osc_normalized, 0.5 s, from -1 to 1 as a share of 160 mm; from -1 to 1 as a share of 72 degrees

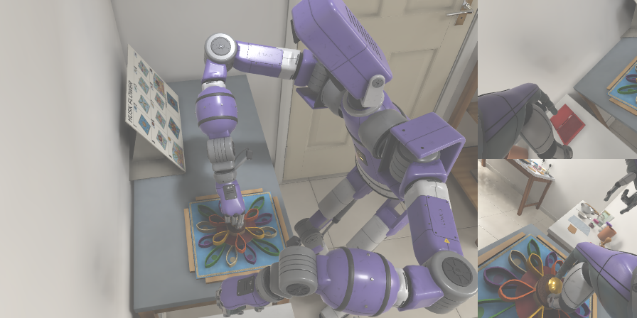R 448 -16 67, 0 0 -100, 19 98 0, 14, tips 14 26 124, 15 67 125, 6 44 64, -10 42 56. L 579 283 221, 0 0 -100, -87 50 0, 41, tips 15 -8 124, 15 -85 125, 6 -43 74, -10 -41 66. Base. Camera 742 634 1106, -29 -61 -74, -90 43 -1

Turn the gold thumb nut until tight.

[0.005, 0.003, -0.001, 0.001, 0.000, 0.089, 0.68, -0.019, -0.094, 0.020, -0.013, 0.098, 0.026, 0.000, -0.007, 0.007, 0.000, 0.000, 0.000, 0.000, 0.000, 0.000, 0.000, 0.000, 0.000, 0.16, 0.000, 0.000, 0.000, 0.000, 0.000, 0.000, 0.000, 0.000, 0.000, 0.000, 0.000, 0.000, 0.000, 0.000, 0.000]
